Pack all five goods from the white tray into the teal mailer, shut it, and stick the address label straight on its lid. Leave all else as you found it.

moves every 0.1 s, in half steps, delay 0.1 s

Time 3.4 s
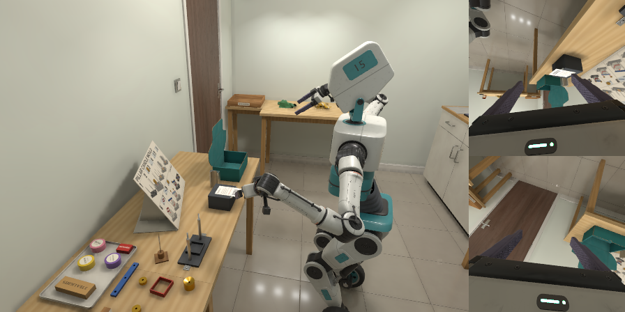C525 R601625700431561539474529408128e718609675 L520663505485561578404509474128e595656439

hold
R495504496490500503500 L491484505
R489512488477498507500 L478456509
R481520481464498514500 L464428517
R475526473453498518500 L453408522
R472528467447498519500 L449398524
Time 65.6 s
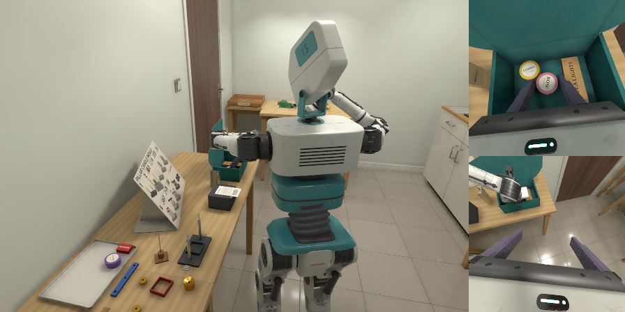C525 R586633624455582535561500579128e675619578 L493698629444582513522500597064e483627564

hold
hold
L500470500
L500438500
L500408500
L496396493500500496500e473448496
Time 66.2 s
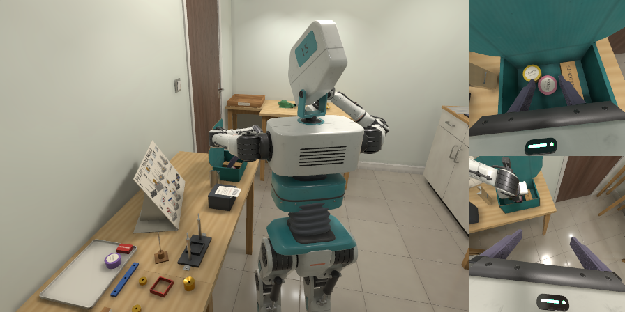C525 R586633624455582535561500579128e675619578 L493689629444582513523500597062e481624564

L485416463502506478500
L472444429506512459500
L460464406507514449500
L457474396507514444500
L460478392508516446500
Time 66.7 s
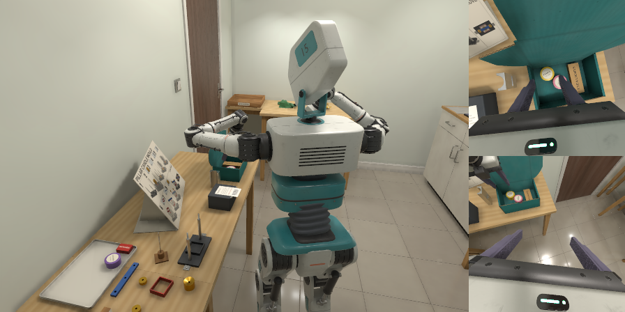C525 R586633624455582535561500579128e675619578 L486671612474594522530486595062e457615547

L461478390508516451503
L459482386508514455500
L458486384507512458500
L458490384506510463500
L455490386503508467500e526454342
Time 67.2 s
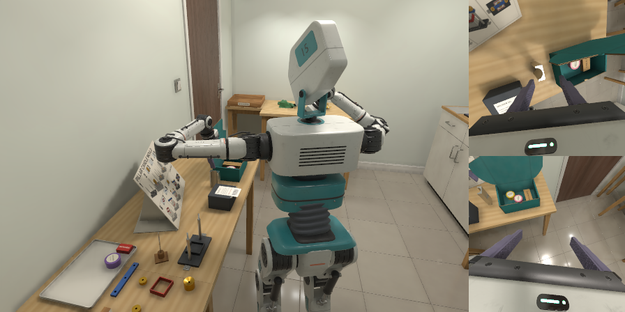C525 R586633624455582535561500579128e675619578 L475665581519593531532464588065e438608494

L452492385499504471500
L449492384497502477500
L448490383493502481500
L448488383490500485500
L447486381486500487500
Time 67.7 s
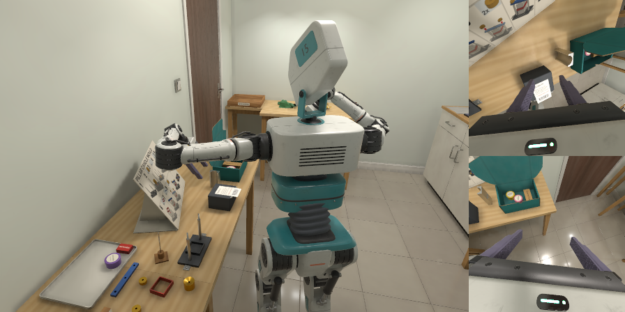C525 R586633624455582535561500579128e675619578 L461662549540587529525459587065e449597458

L447484381483500489500e536490452
L446484379478498493500e528490467
L445482380478498496503
L444480378476498497500
L444480378472498499500
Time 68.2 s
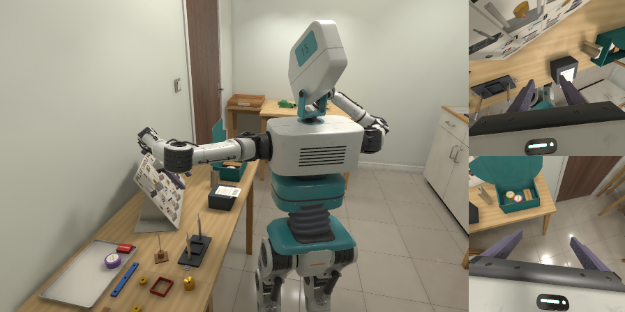C525 R586633624455582535561500579128e675619578 L447657516547587517521471593065e459593445

L444486378471496501500
L444494378474492502500
L441506377478490505500e513466500
L437520382479486507500e507470505
L427536394480482513500
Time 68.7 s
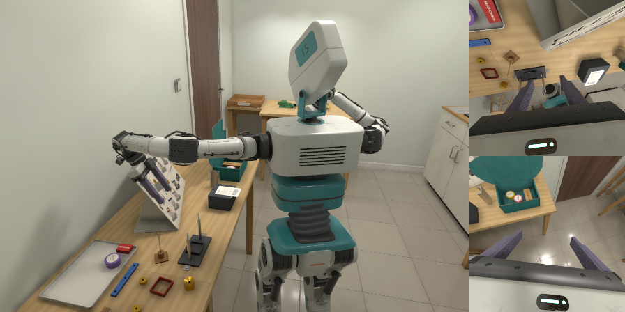C525 R586633624455582535561500579128e675619578 L432655483545589502514491599068e464586443

L418552407481478519500
L409566421481474528500
L403576431483472536500
L403582438484472542500
L404582441487472549500
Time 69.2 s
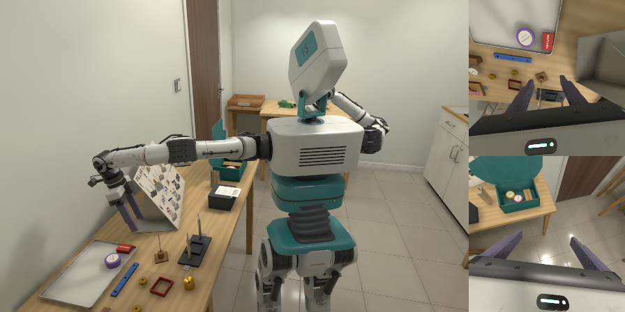C525 R586633624455582535561500579128e675619578 L408672461524597497490506599068e462588444

L416574447491474552500
L430560453496478549500
L450542465499484541500
L469526475500488530500
L486512489501494515500
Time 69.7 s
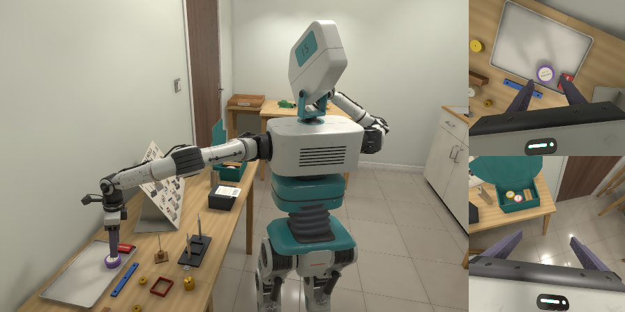C525 R586633624455582535561500579128e675619578 L390688448485599493468501595068e468593437

L495504498
hold
hold
L494516497498500501500
L488534495
L490540498
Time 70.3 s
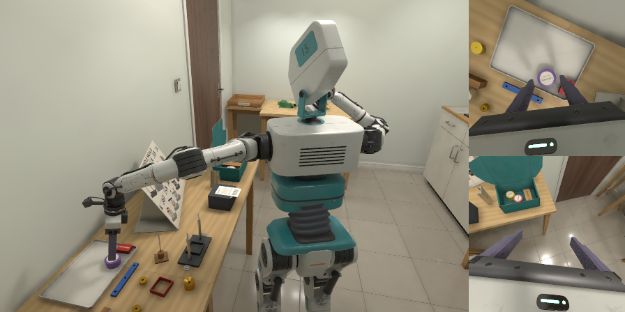C525 R586633624455582535561500579128e675619578 L389691447480598493467500594068e469594436

L495538498
L497534499
L500528500
L500516500
hold
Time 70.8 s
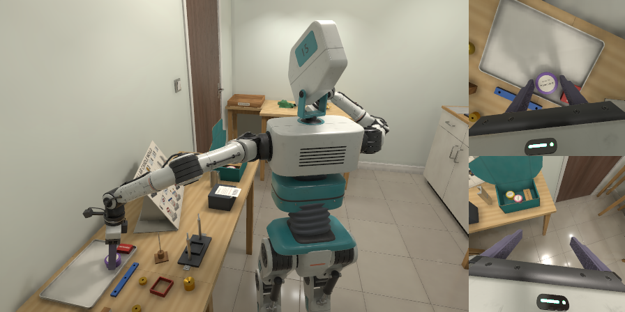C525 R586633624455582535561500579128e675619578 L387701447481598493467500594068e466600438

hold
L502500499500500500479
hold
L500500500
hold
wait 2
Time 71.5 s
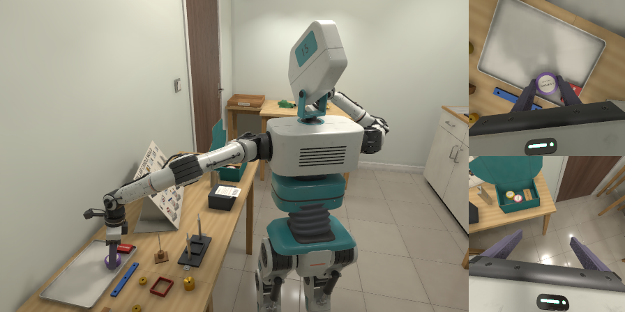C525 R586633624455582535561500579128e675619578 L387701447480598493467500594054e466600438

L500496500
L500472500500500500492
L500446500
L500440500
L500450500
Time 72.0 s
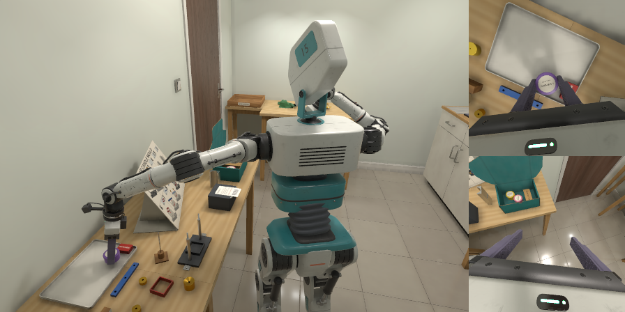C525 R586633624455582535561500579128e675619578 L387693447480598493467500594054e467597437

L500472500
L500490500
hold
hold
L515478517497502490500
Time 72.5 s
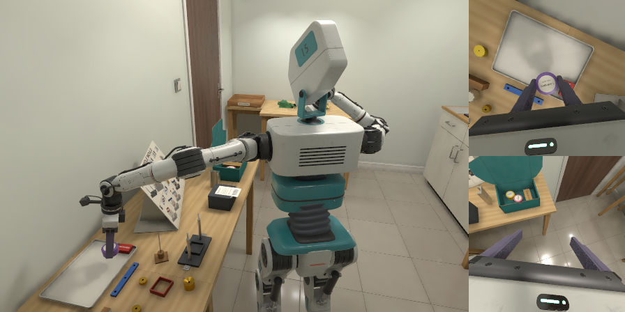C525 R586633624455582535561500579128e675619578 L387688447480598493467500594054e468593437

L534452534495506478500
L551430550491510466500
L564416559489512461500
L578414563489514461500
L586416561491516464500
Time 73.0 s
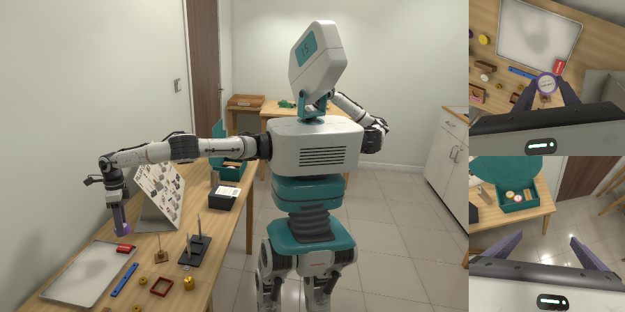C525 R586633624455582535561500579128e675619578 L400671459505599486476515596054e465585443

L593422562493518470500
L597434565495518478500
L590452577496520488500
L578470595500522496500
L566490610505520506500
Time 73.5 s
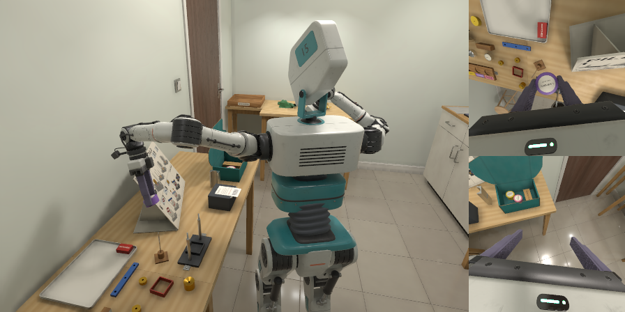C525 R586633624455582535561500579128e675619578 L424654478520595477498524597054e467574447

L554508621513520516500
L546520625523520522500e492514497
L543526626530520527500e492522493
L547530626532518526500
L554532625532518522500
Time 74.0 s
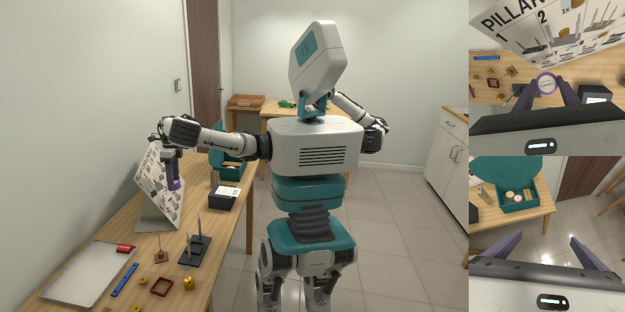C525 R586633624455582535561500579128e675619578 L438657511497600491514510599054e465574448

L559532623526516516500
L562528621521514510500
L566522619517512502500e429548580
L568516618512510498500
L564512611508506498500
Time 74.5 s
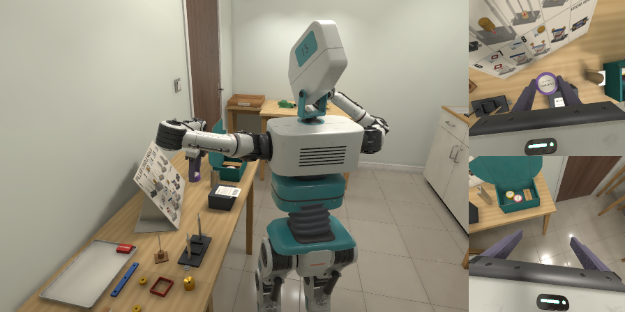C525 R586633624455582535561500579128e675619578 L455665544487599511527493596054e451581462

L560508604
L557504597502502499500
L553504590
L551504591499500498500e508606633
L553504603e529582643
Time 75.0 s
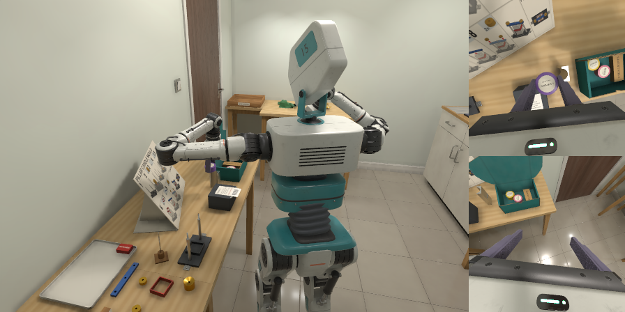C525 R586633624455582535561500579128e675619578 L471667571489599513529491595054e438612497

L554508614499498503500e540546643
L550516618497496504500e547504634
L540520621497496506500e553490619
L530526615497496508500e560498604
L525530604497494508500
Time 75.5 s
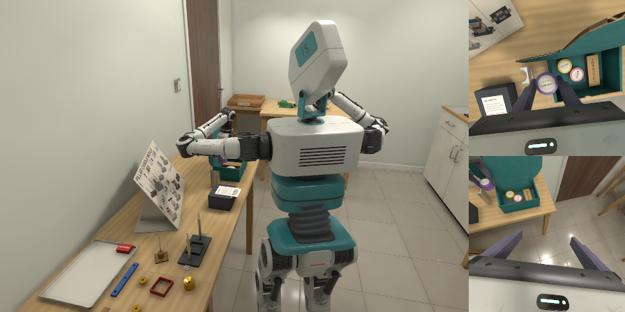C525 R586633624455582535561500579128e675619578 L484670603485599507526497597054e450622535

L517526581499496507500
L511520555498498505500
L505510527
L502504508503500501500
hold
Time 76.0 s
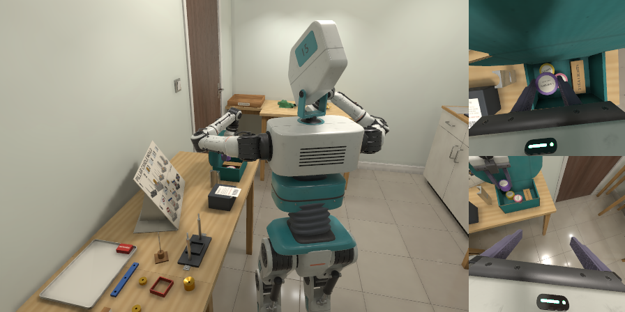C525 R586633624455582535561500579128e675619578 L487675619480598504522500597054e464623552

hold
hold
L497504499
L488524502
L479548504
L476564506
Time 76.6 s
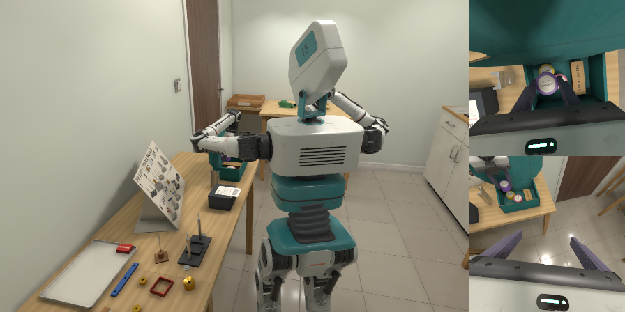C525 R586633624455582535561500579128e675619578 L486678619479598505522500597054e463624551

L476568506
L482558505
L490542503500500500510
L496522502500500500508
hold
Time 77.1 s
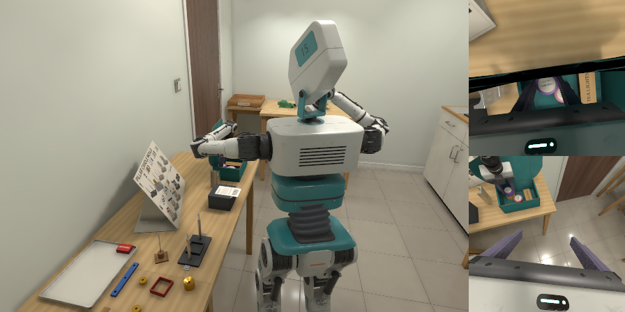C525 R586633624455582535561500579128e675619578 L481694620480598505522500598054e463630549

hold
hold
L500500500
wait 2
L504470498
L511438494e493472504
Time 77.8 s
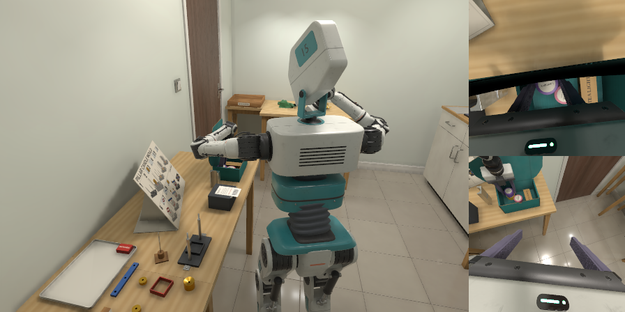C525 R586633624455582535561500579128e675619578 L481695620480598505522500598062e463630549

L525418483503502496500e485468497
L533412463504506491500e472472481
L512426431507514483500e439476435
L485446402512520476500e416484386
L469458388514522470500e413480349
